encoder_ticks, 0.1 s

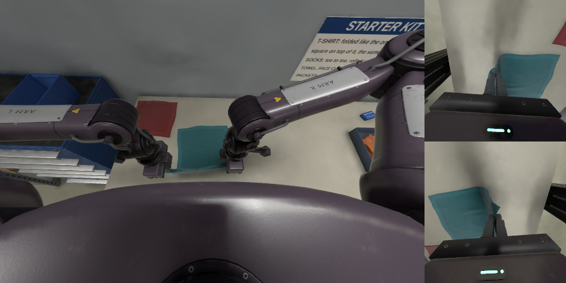R joints 97 27 -108 133 -72 -7 102, 283 -63 190, 0 5 -100, -100 -3 0, 5. L joints 92 59 -106 145 -76 -11 85, 269 169 192, 0 -9 -100, 100 3 0, 3. Torso joints 843. Base. Head 0 63. Camera 117 1 713, 45 0 -89, 0 -100 0
3148,2358,821,3564,1224,1974,3213,5,3098,2720,838,3692,1188,1924,3014,3,843,0,0,2048,2047,2765

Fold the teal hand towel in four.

3148,2359,820,3561,1225,1976,3210,3,3098,2720,838,3690,1188,1925,3012,1,842,0,0,2048,2048,2765
